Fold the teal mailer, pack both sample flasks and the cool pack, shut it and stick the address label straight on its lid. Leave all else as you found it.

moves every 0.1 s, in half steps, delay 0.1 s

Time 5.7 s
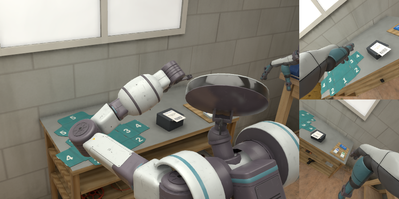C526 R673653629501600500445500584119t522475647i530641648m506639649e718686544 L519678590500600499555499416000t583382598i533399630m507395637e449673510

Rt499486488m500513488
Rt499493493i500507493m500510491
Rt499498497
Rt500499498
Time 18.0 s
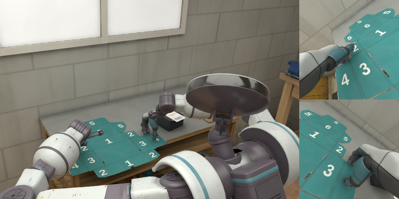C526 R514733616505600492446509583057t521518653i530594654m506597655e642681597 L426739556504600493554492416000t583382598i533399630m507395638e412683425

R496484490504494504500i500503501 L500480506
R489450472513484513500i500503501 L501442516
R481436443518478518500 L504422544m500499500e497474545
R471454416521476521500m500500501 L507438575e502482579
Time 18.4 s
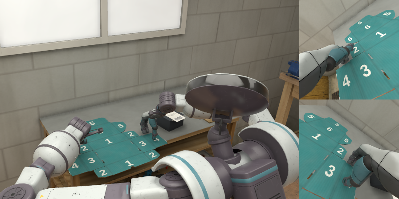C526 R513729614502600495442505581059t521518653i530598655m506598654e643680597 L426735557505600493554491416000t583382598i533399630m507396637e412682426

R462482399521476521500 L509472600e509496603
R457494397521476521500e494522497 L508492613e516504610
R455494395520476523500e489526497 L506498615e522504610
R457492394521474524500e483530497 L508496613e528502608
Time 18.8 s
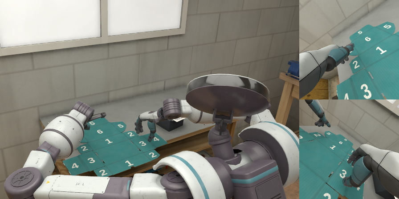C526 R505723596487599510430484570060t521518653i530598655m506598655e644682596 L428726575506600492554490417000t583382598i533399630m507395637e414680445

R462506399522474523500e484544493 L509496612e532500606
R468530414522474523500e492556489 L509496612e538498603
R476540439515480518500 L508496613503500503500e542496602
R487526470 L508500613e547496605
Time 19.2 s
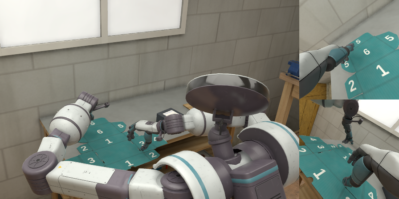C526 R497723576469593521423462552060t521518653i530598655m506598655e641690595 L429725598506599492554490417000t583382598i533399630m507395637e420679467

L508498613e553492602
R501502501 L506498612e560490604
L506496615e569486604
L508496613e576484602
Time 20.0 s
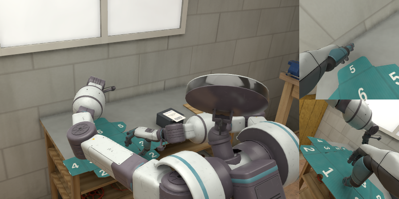C526 R495728573464591522423458548060t521518653i530598655m506598655e641695594 L433725643506599491554489417000t583382598i533399630m507395637e449674511

R500526500 L503574531
R497526500 L499546510
R499520499t499499500
hold
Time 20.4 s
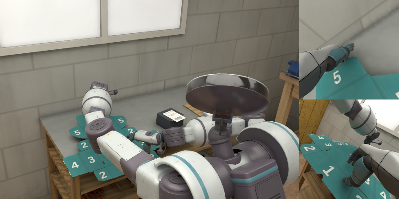C526 R495733573464591522423458548059t521519653i530598655m506598655e642698593 L434737652506599492554490416000t583382598i533399630m507395637e462677520

hold
Rt500498500 L499502501
hold
hold
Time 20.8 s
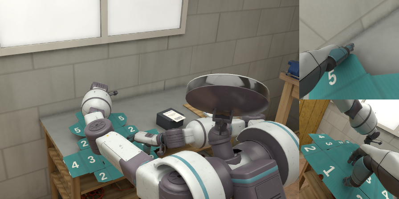C526 R495734573464591522423458548059t521519653i530598655m506598655e642698593 L434737652505600492554491416000t583382598i533399630m507395637e461677520

L507500487
L516500473
Rt500498500 L520500466
L520498469
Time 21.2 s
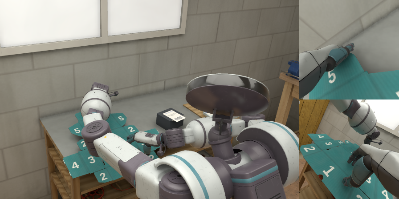C526 R495734573464591522423458548060t521518653i530598655m506598655e642698593 L435737650504600493554491416000t583382598i533399630m507395637e457678517

R499492501t501499500 L514500480
R499482501
R499474501
R501472504t501500500e499478507
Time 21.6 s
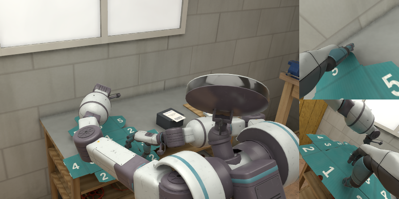C526 R495732573464591522423458548061t521517653i530598655m506598655e642698593 L438736645504600493554492416000t583382598i533399630m507395637e451680512

R510454518490508499500t500501500e508462511 L500498500
R521438541479516498500e518450510
R535450567472520497500e538454502
R546480587472520497500e555464493
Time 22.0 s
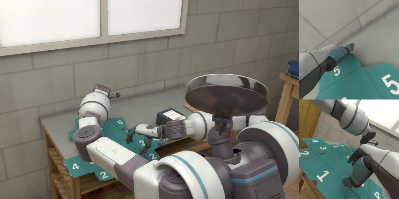C526 R497723576465592518425461554061t522517653i530598655m506598655e643691595 L438736645505600493554491416000t583382598i533399630m507395637e452680512

R552500598472520497500e562472489
R552504601472522497500e559472489
R552504601473522496500
R550508596473520496500
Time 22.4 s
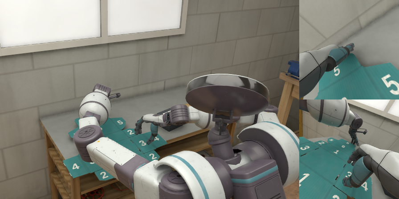C526 R507722594469595503434476571060t522517653i530598655m506598655e655685593 L438736645505600492554491416000t583382598i533399630m507395637e452680512

R543536581473520496500
R531558562475520497500
R517564534484514498500e506514494
R504546513494506500500
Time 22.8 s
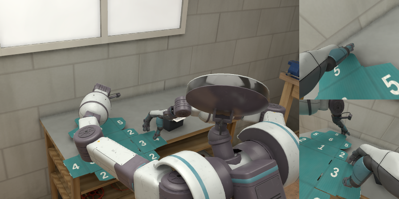C526 R515728610471595489444493583060t521517653i530598655m506598655e661684591 L438736645505600493554491416000t583382598i533399630m507395637e452680512

R499524499
R500512497
hold
Rm499501500
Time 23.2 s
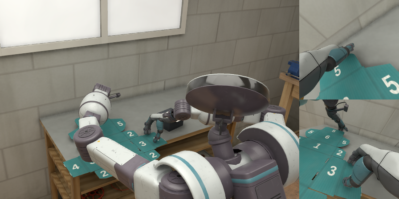C526 R516733612471595488447494584060t522518653i530598655m506598654e662685590 L438736645505600493554491416000t583382598i533399630m507395637e452680512

hold
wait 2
Rm499500501 L499502504
hold
Li499501500
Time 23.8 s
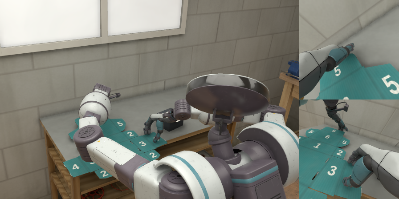C526 R516733612471595488446494584060t521518653i530598655m506598654e662685590 L438736645505600493554491416000t583382598i533399630m507395637e452680512

hold
hold
L500478492i500500499
L503456483e475476483
L504440479
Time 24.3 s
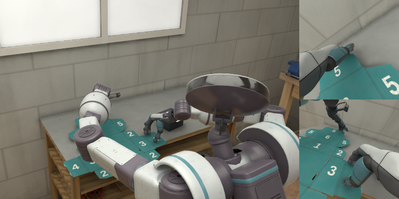C526 R516733612471595488446494584060t521518653i530598655m506598654e662685590 L438735645505600492554491416000t583382598i532400630m507395637e451680512

Rt499500501 L506442480
L507442482
L510444482
Rm500501501 L510444482i501500500
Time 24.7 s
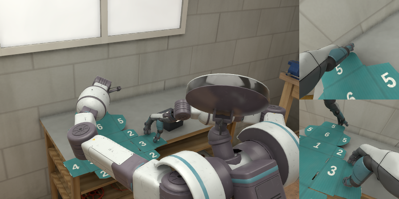C526 R516733612471595488446494584059t521518654i530598655m506598654e662685590 L439723641505600493554492416000t583382598i533399629m507395637e446674508

L511442480
L521430468i501500501e475466477
Rt500498499 L531422455e468460470
L539416445i500501500
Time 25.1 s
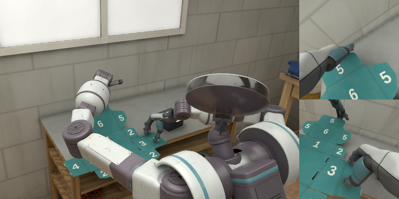C526 R516733612471595488446494584059t521518654i530598655m506598654e662685590 L442711636505600493554491416000t583382598i534399630m507395637e442670504

L541422439
L544428437i499502500
L547434431i499502500
Rt499499500m499502501 L550444425e472476463
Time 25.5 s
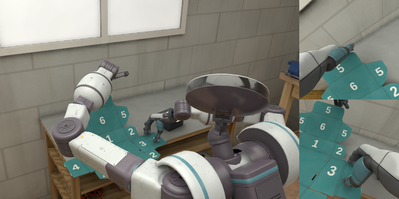C526 R516733612471595488447494584060t521518653i530598655m506598654e662685590 L450694624504600494554492416000t583382598i534399630m507395637e435663496

L553450423e473476462
L556456420e476480465
L557464418e479486467
L558472417i500501499e480490469
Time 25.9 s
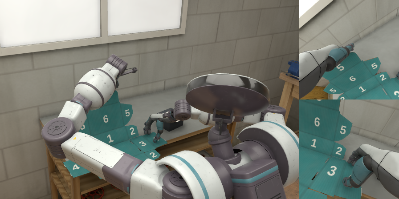C526 R516733612471595488447494584060t521518653i530598655m506598654e662685590 L461683609504600494555493416000t583382598i533400630m507395637e429659488

Rm499502501 L560478416e480492466
L558488414e482492467
Rt500500501 L560496413
L560508413496500499500
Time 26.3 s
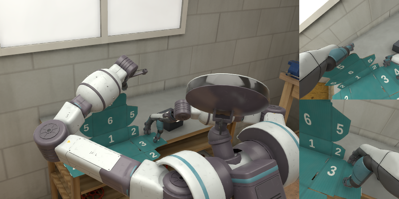C526 R516733612471595488446494584060t521518653i530598655m506598654e662685590 L473678591504600494554493416000t583382598i533400629m507395637e425658480

L558518417
Rm499502501 L550546431
Rt500499500 L540576446e490536479
L527598462e492548480
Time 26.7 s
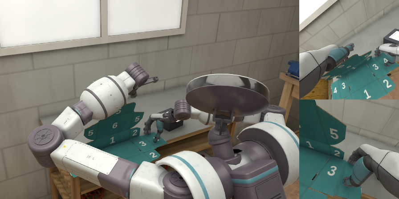C526 R516733612471595488446494584059t521519654i530598655m506598655e662685590 L485681574504600494555493417000t583382598i533400629m507395637e422661475

Rt500498500 L519604473i500500501e493550479
L517608477e496554482
L514606480e497552480
L511596486i500499500e499550484
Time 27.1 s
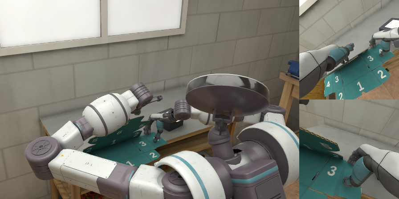C526 R516733612471595488446494584060t521518654i530598655m506598655e662685590 L489701567505600493555492417000t583382598i533400630m507395637e420670471

L506580494e500542486
L503572497e501538487
L503560497e501530490
L500506500e500502500
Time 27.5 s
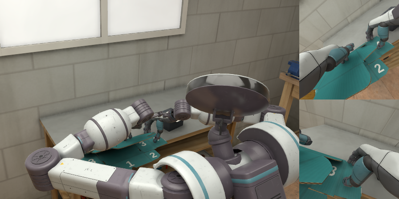C526 R516733612471595488446494584060t521518654i530598655m506598655e662685590 L491718565505600493554492417000t583382598i533399630m507395637e420679468

L496444507e499470510
L493400513e500448517
L493396513m499500501e501446518
Rt500498499m500503500 L489396517e504444521
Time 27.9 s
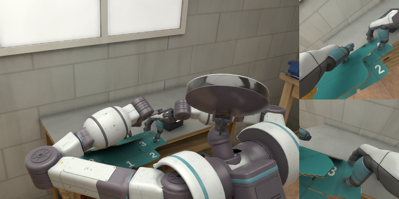C526 R516733612471595488446494584060t521518654i530598655m506598655e662685590 L491711566505600493555492417000t583382598i533399630m507395637e420676469

L484400521e504446518
L480404531e506446520
Rt500498500 L471410542m501501499
Rm499503501 L460432559
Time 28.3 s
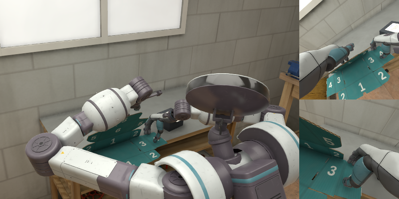C526 R516733612471595488446494584060t521518653i530598655m506598654e662685590 L488690570505600493554491417000t583382598i533399630m506394638e421664473

L450450575
Rt500498501m499502502 L444470583
L443484587e517486531
L441500589e517492531
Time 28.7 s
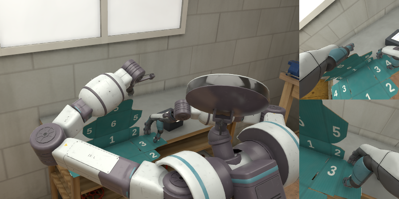C526 R516733612471595488446494584060t521518653i530598655m506598654e662685590 L479678583505600492554490417000t583382598i533399630m507395637e424659479

L441508589e518496533
L442502583e518496530
L449482573e521486533
L466450548e517470523
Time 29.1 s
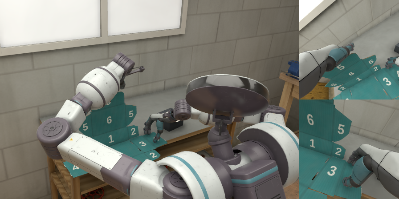C526 R516733612471595488446494584060t521518653i530598655m506598655e662685590 L467678600506599491554490417000t583382598i533399630m507395637e428657486

Rt500499500 L486426523
Rm499504501 L496438507
L501476501
hold
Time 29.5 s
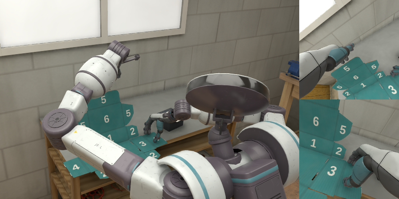C526 R516733612471595488446494584060t522518653i530598655m506598655e662685590 L463666606505600492554491417000t583382598i533399630m507395637e431651490

hold
hold
Rm499503501
R500508500t499500500 L500506497500502500500
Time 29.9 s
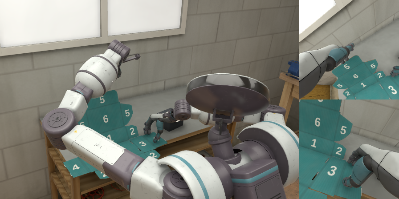C526 R516733612471595488446494584061t521517653i530598655m506598654e662685590 L463666606505600492554491417000t583382598i533399630m507395637e431651490

R499492499 L502522467501516501500
R497474497499498499500 L503542435504530504500
R492456494501490499500m500501500 L503552412504538504500e445544408
R485450490504480499500t501500500m501498499 L503552407504540504500
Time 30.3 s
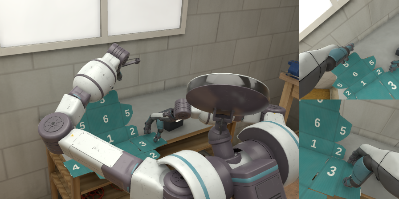C526 R516731612471595487446495584062t521517653i530598655m505601655e662684591 L463670601502600493546493411000t583382598i533399630m507395637e427655483

R476456487507470499500 L505550408503542503500
R469468483509464497500 L505554411503542503500
R462480481509462497500m500499500 L505556411501540501500
R459486479506462497500e466486514 L503556410501540501500e470538395
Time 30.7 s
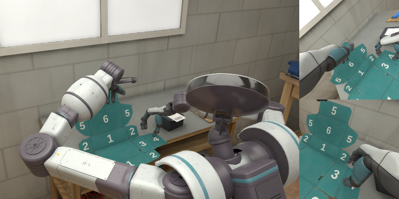C526 R512722609475596487431492572061t521517653i530598655m506599654e659681592 L464680583497600497519498402000t583382598i533399630m507395637e417664464

R456490476507462499500 L503552410504540501500e474532391
R456490476509462497500 L505552408504542501500
R456496473509462497500 L506554410503542503500
R455494477507464499500 L505554411503540503500
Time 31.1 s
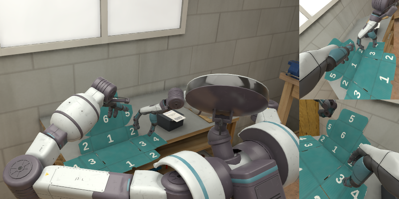C526 R504720604481597486414490551061t522517653i530598655m506598654e651679595 L465691565494600501491501400000t583382598i533399630m507395637e412671443

R458498477507464499500 L505554411503540503500
R456496476507462499500e449494511 L505554408503540503500
R456494476509462497500e446492511 L505554408503542503500
R455494474509462497500e441492511 L503552410503540503500
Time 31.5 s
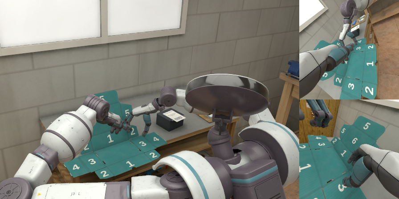C526 R495719600486598487404490526061t522517653i530598655m506598654e641679598 L466701547492599506463503407000t583382598i533399630m507395637e411675421

R458496474507462496500 L503554410501540501500
R458496474506462497500 L505554417503538503500
R456496476507464499500 L513560448510528510500
R456498476507464499500 L523564483518516518500e509504463
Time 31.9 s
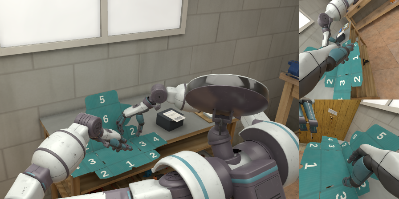C526 R486718595491599490400491499061t522517653i530598655m506598654e629678599 L467712529491599511439504421000t583382598i533399630m507395637e413676401

R458504477509462497500 L530568504524510521500
R461510477509462497500 L528564509527508521500
R465524479509462497500 L528566506527508521500
R473534481509464497500e448514495 L528566506527506524500
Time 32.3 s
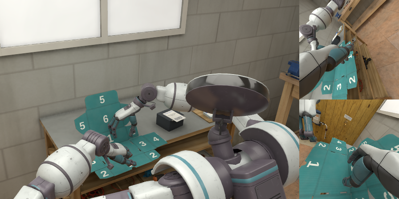C526 R478719590495600494404494473061t522517653i530598655m506598654e616679600 L471725529479594527431506428000t583382598i533399630m507395637e415678395

R483544489509464497500e455516494 L527568507527508524500
R493548496507466499500e463518494 L525570509528508523500
R497546500504476499500 L520570509528508523500
R500544500 L516572507527508521500
